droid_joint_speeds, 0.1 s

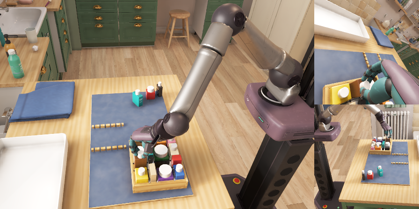R joints -2 54 30 89 99 -57 -62, 617 120 136, 0 -3 -100, 74 -68 2, 14, tips 15 33 124, 24 60 124, 6 64 125, -10 43 56, -22 42 51. Torso joints 810. Base. Camera 707 745 872, -17 -76 -63, -98 17 6

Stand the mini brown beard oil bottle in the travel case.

[-0.01, 0.03, -0.02, 0.03, -0.04, 0.02, 0.07, 1.00, 0.000, 0.000, 0.000, 0.000, 0.000, 0.000, 0.000, 0.000, 0.000, 0.000, 0.000, 0.000, 0.000, 0.000, 0.000, 0.000, 0.000, 0.000, 0.00]
